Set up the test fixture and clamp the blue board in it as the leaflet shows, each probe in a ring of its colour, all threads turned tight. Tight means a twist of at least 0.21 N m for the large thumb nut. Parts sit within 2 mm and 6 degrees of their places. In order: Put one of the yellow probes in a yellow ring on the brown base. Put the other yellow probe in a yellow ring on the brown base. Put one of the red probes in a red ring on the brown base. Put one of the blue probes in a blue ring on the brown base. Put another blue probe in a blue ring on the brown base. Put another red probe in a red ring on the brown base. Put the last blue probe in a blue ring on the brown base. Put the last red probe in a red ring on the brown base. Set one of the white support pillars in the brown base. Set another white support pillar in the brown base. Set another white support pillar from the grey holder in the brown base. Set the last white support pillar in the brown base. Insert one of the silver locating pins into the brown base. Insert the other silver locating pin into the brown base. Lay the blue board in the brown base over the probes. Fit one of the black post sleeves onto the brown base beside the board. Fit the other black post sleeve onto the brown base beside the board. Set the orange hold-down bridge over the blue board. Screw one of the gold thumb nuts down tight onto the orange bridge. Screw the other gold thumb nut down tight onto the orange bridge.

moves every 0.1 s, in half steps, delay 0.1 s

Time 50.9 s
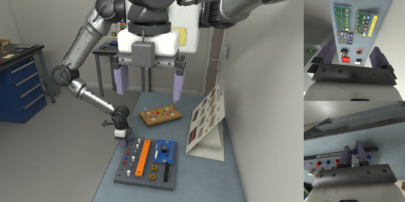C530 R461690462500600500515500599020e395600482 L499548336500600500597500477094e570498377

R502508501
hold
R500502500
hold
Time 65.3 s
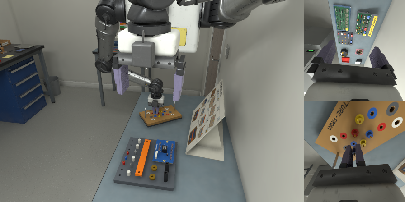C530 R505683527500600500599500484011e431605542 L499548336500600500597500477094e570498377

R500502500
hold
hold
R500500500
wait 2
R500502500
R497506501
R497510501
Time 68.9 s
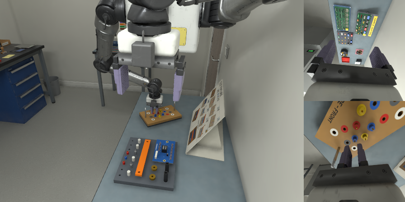C530 R502679522500600500599500484019e429604541 L499548336500600500597500477094e570498377

R457492402e464516449
R457500402500498500500
R459500406
R458500405
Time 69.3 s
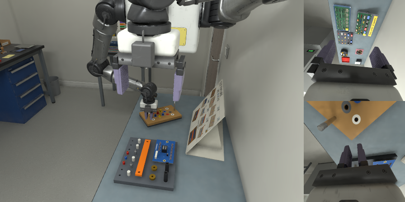C530 R493678502500600500599500485019e422607532 L499548336500600500597500477094e570498377

R459500403e475512446
R459502403e476510442
R459500403e476508442
R458500405e480508444
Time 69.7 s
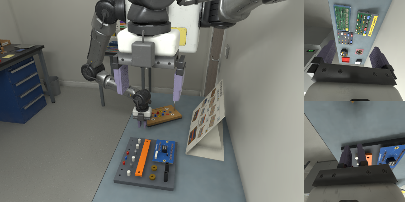C530 R485678481500600500599500485019e417609521 L499548336500600500597500477094e570498377

R459500403e480506444
R457500402e483504443
R458500405e484502441
R459500410
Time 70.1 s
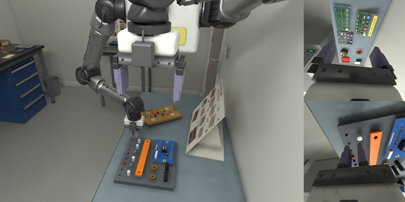C530 R476678461500600500599500485019e413611509 L499548336500600500597500477094e570498377

R465502420
R474508439
R484518462
R492524480
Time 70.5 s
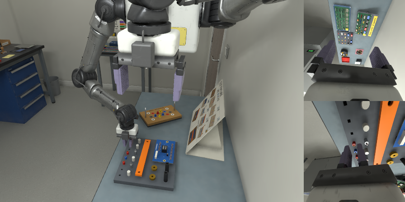C530 R469679446500600500599500485019e411611499 L499548336500600500597500477094e570498376

R498522492
R499514497
R500508500
hold
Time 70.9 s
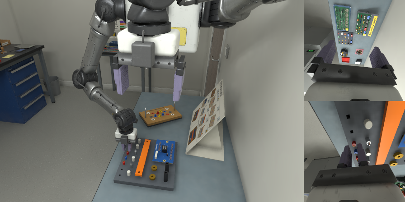C530 R469683444500600500599500485019e412612497 L499548336500600500597500477094e570498376

hold
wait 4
R499508502
R499516502
R499522502
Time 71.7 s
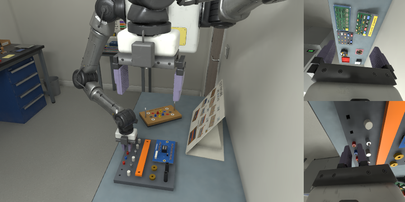C530 R469684444500600500599500485019e412612497 L499548336500600500597500477094e570498376

R500526500
R500524500
R500518500
R500512500
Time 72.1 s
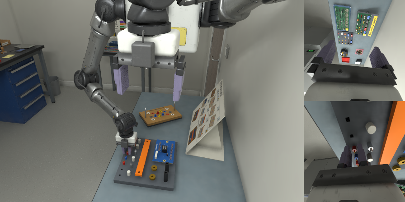C530 R469689444500600500599500485019e414613497 L499548336500600500597500477094e570498376

R500508500
R500504500
hold
hold
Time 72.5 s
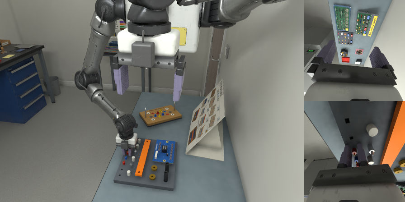C530 R469691444500600500599500485019e415613497 L499548336500600500597500477094e570498376

R500500500500498500488
hold
hold
hold
hold
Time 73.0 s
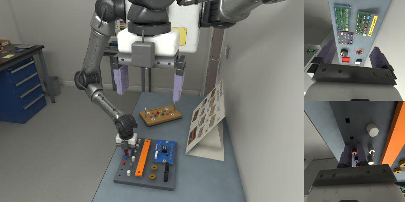C530 R469691444500600500599500486019e414613497 L499548336500600500597500477094e570498376

hold
R500498500
R500486500
R500470500
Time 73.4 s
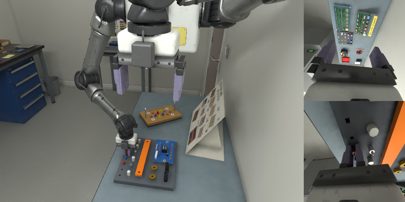C530 R469691444500600500599500486011e414613497 L499548336500600500597500477094e570498376

R501450503
R503434511e476488507
R511426535
R522428561
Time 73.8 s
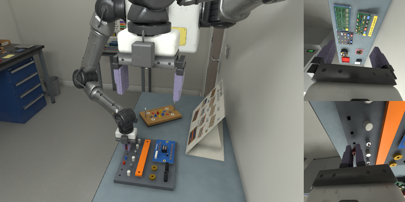C530 R469683445500600500599500485011e411611498 L499548336500600500597500477094e570498376

R531446587
R535464600
R537480606
R537488606e508490561
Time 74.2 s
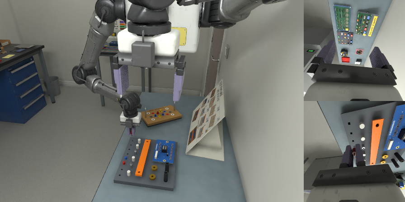C530 R474669461500600500599500486011e409609509 L499548336500600500597500477094e570498377

R537496606e509488559
R537500606e513486561
R538500607e515486560
R538500607e516484559
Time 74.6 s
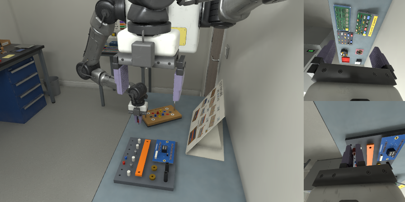C530 R482667484500600500599500486011e411606522 L499548336500600500597500477094e570498377

R538500607e518484560
R538500608e519482558
R537502606e521482554
R535506605e523480551
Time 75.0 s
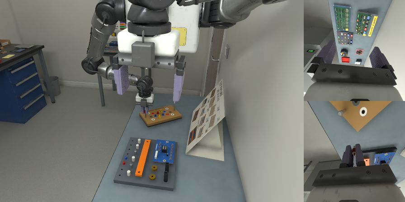C530 R490667506500600500599500485011e415603534 L499548336500600500597500477094e570498377

R536516603e527484546
R534526597e529488538
R528540579e530496525
R519548553e527504510
